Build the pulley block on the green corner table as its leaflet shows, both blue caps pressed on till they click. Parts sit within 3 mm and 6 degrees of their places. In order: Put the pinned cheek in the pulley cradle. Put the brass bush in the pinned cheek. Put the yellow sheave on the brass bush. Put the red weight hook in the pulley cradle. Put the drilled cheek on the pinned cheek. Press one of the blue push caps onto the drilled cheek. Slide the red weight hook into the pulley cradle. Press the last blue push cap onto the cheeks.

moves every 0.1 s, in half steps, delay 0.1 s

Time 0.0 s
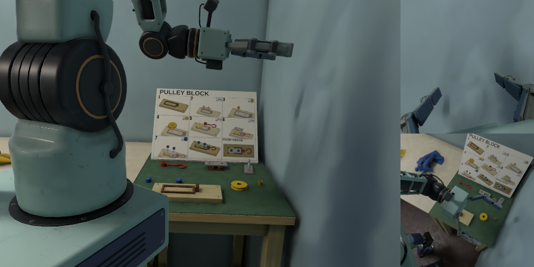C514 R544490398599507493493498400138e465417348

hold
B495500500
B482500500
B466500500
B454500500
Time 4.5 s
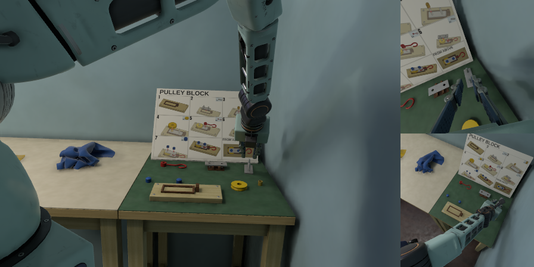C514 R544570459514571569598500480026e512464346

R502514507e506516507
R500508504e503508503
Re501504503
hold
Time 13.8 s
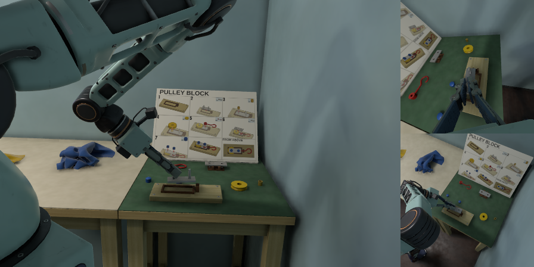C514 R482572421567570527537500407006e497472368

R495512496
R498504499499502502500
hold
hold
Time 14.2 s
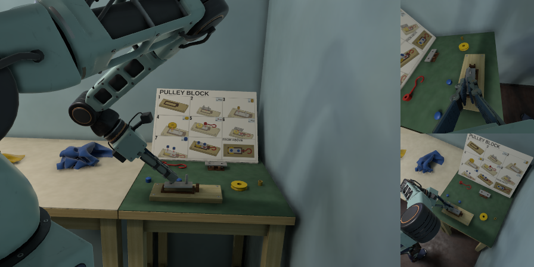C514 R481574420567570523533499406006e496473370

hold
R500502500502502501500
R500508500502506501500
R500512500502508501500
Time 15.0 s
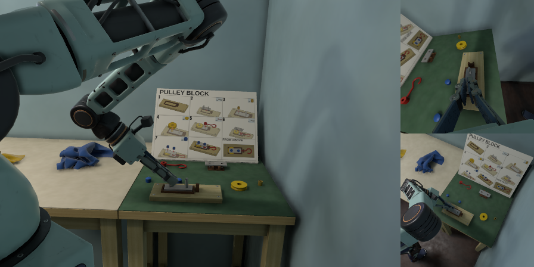C514 R481577420568570521529500404006e495476371

hold
hold
R500500500500500500516
hold
hold
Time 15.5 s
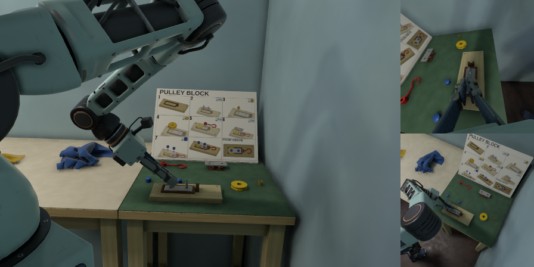C514 R481577420568570521529500404015e495476371

hold
hold
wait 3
R500480500e505490491
R504458500e509474482
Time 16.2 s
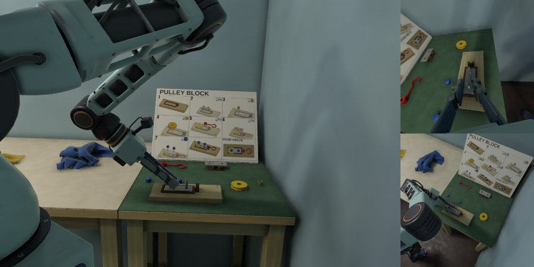C514 R481574420568570521529500404022e496475371

R524444505e514462469
R546446515500502500503e521460461
R572470523499506502500e528478461
R592496528499508502503e532498467
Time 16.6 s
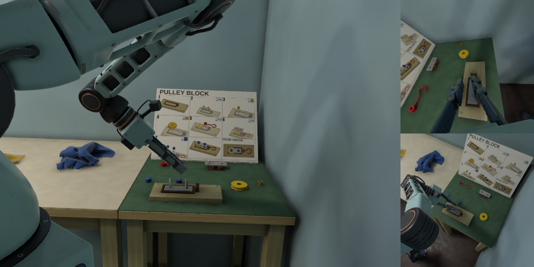C514 R491566423568571519527500404025e500468363

R599506531500508500500e531508473
R597506531500508500500e527510478
R597506531502506501500e527512478
R599508531502506501504e524516481
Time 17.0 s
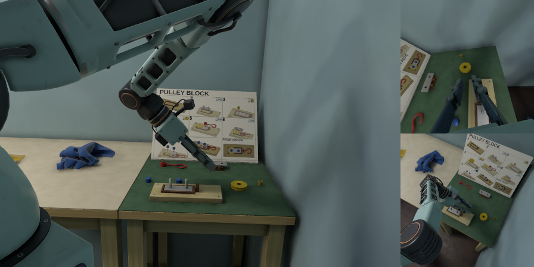C514 R512567430568571515521500402026e507470358

R601508532499508502500e520518486
R597510532499508502500e518524492
R594516529502506501500e516530497
R584522526502506501500e512532502
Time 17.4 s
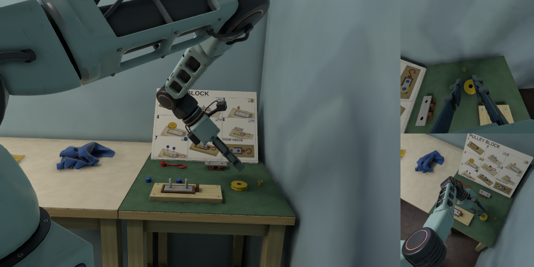C514 R534570436568573510515500401030e510476356

R561522519e509530505
R537520514501502498500
R521516508
R509510504
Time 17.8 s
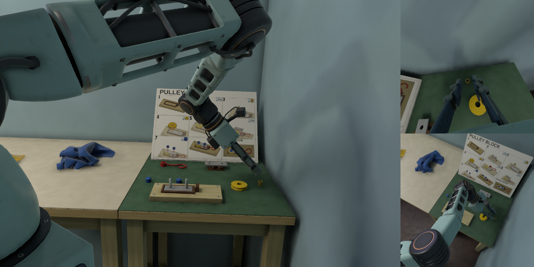C514 R545574440568572508512500401030e511481358

hold
R500502500
hold
hold
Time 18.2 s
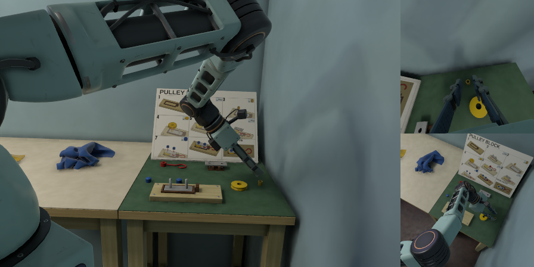C514 R545575440569572508512500401030e511482358

R508510501
R516522502
R518528503
R516528504
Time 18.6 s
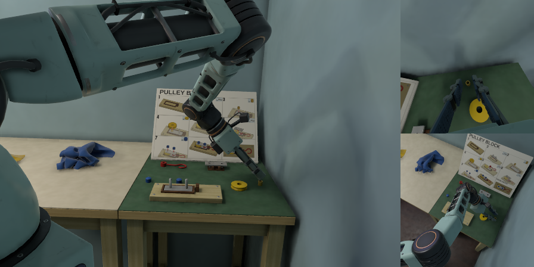C514 R548579440569572508512500401030e512484359

R512526502
R510522502e507522498
R506512500e505514498
hold
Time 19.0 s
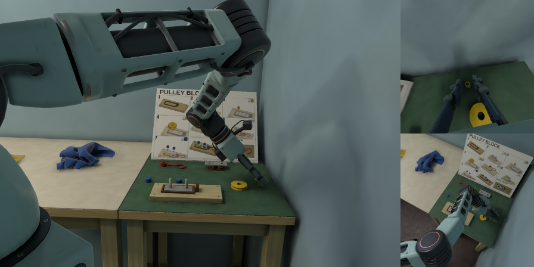C514 R550583440569572508512500401030e512488359

hold
R500500500500500500478
hold
hold
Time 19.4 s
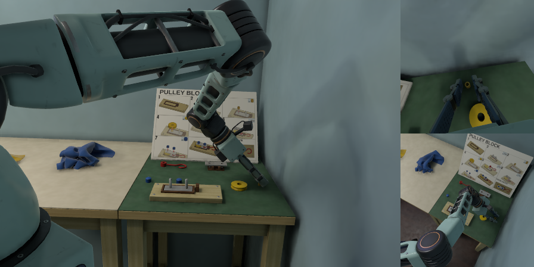C514 R550583440569572508512500401021e512488359

hold
hold
hold
R500500500500500500495
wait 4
R500480500
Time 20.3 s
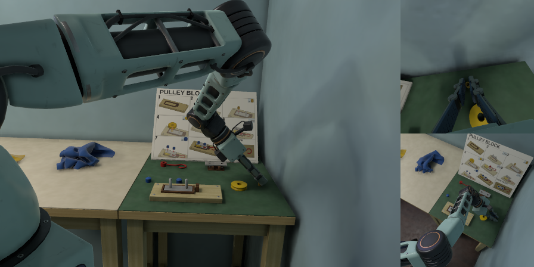C514 R550583440569572508512500401013e512488359

R498456499
R485434494e500456483
R470424489e500450477
R443442481499490502500
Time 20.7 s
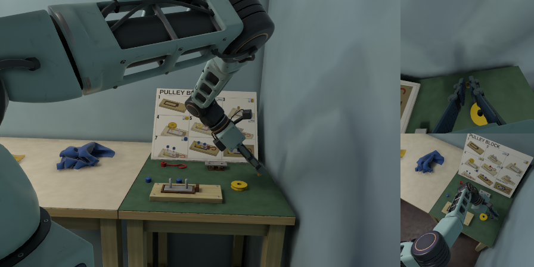C514 R545568439568572510514501401013e512479356

R417468475499478502500
R404488470500472500500
R400498471498470499500e498464476
R400502471497468501500e499474480
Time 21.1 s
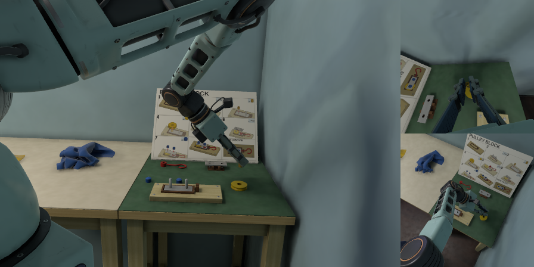C514 R527565433565572523532501405013e512468349

R402502471497468501500e496472483
R403502469499468502500e494476487
R400504471500468500500e495480492
R400502471500468500500e493484497
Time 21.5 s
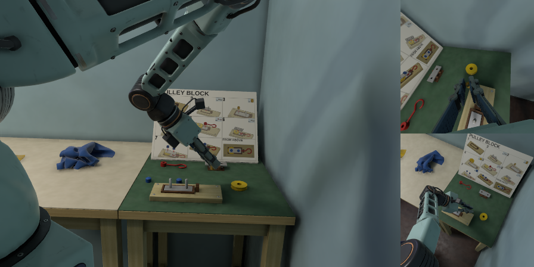C514 R502566426557572540557501418013e511463346

R402502471497468501500e492486499
R414504474497472501500e492492503
R425508478499476502500
R446510486500482500500
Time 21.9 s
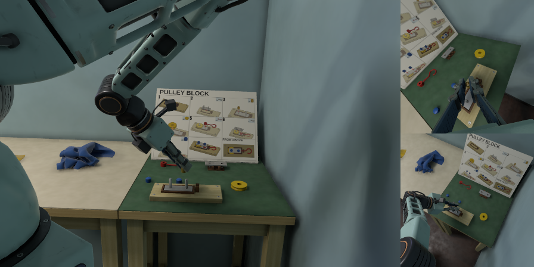C514 R484566420547572550572500431013e509461347

R467512492500488500500
R482512495499492502500
R491510496
R496506499500498500500
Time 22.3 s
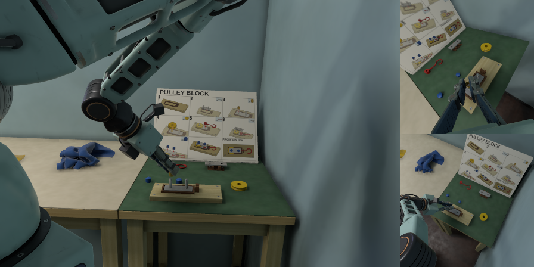C514 R480569419545573552576501435013e508462349

hold
hold
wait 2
R501504503
R501510503
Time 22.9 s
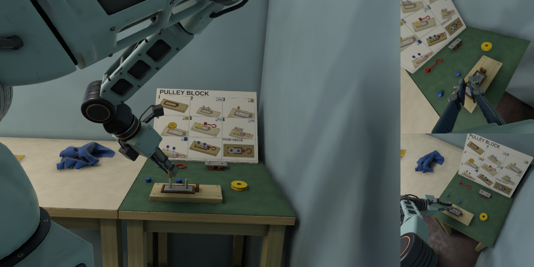C514 R480569419545572552576500435013e508463349

R499512502
R500510500
R500510500
R500512500
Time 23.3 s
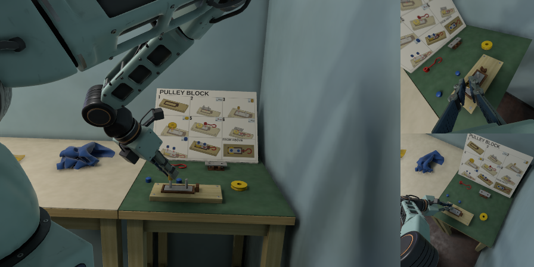C514 R480572420545573552576500435013e509464351

R500512500
R500512500e505514504
R500512500e505514504
R500510500e505512504
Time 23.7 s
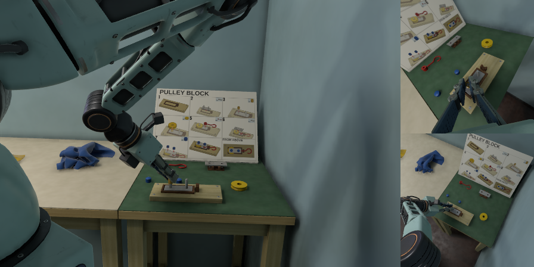C514 R480574420545573552576500435013e509467352

R498510499
R500512500
R500512500
R500510500
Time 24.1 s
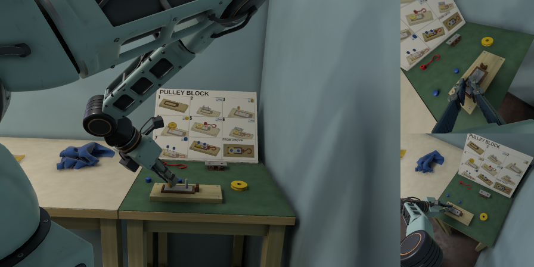C514 R480577420545572552576500435013e510469353

R500506500
hold
hold
R500504500499500502512
hold
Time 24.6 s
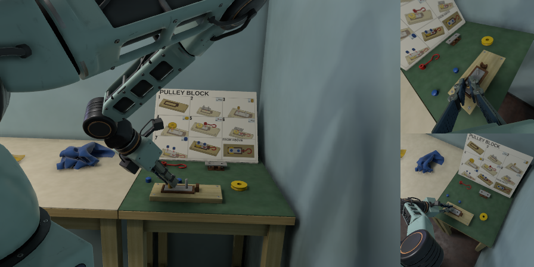C514 R480577420545572553576500435013e510470354

hold
R500500500
hold
hold
R500480500
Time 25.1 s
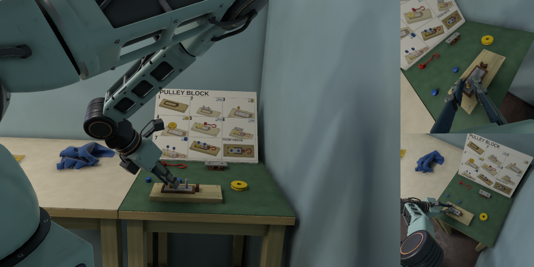C514 R480578420544573552576501435025e510470354

R503460499
R516446502500500500503e497452463
R535444509500500500514e505452448
R563466515498502499500e514470446
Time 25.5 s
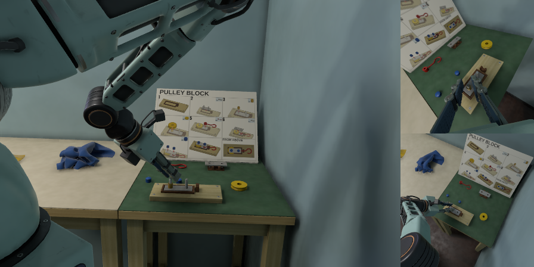C514 R484567420544573552576501435035e510460346

R585494519498504499516
R598508522500504500500
R597508522500504500519
R595510521500504500500e522510470
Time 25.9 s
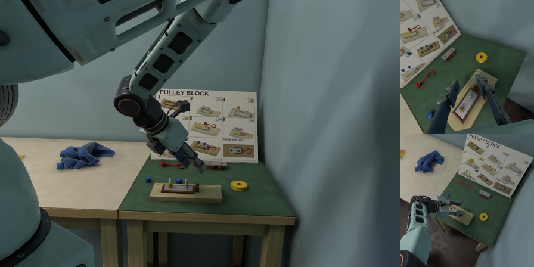C514 R502567424546573550574500433053e514459337

R592512522500504500509e524520475
R587518518
R577522516500502500500
R553522512500502500500
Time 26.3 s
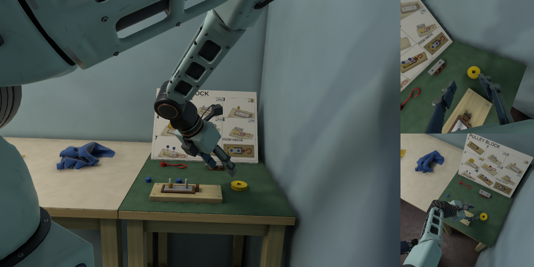C514 R523571429547574549572500431066e518464333

R533520508
R518514505
R507508503
R504504500
